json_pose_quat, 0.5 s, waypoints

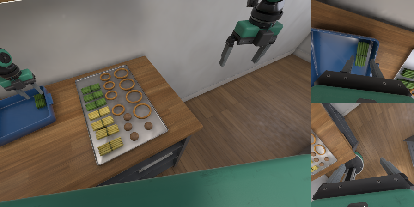R 489 -351 296, 0 0 -100, 0 -100 0, 110. L 660 521 66, 0 -1 -100, 42 -91 1, 49. Base. Camera 129 -10 586, 60 -8 -80, -14 -99 0
{"right": {"position": [0.489, -0.351, 0.296], "rotation": [0.000, -1.000, 0.000, 0.001], "gripper": 0.110}, "left": {"position": [0.660, 0.521, 0.066], "rotation": [0.004, 0.977, 0.215, 0.001], "gripper": 0.049}, "base": [0.000, 0.000, 0.000]}

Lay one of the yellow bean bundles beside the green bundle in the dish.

{"right": {"position": [0.489, -0.351, 0.297], "rotation": [0.000, -1.000, 0.000, 0.000]}, "left": {"position": [0.631, 0.454, 0.096], "rotation": [0.003, 0.999, 0.035, 0.001]}, "base": [0.000, 0.000, -0.001]}
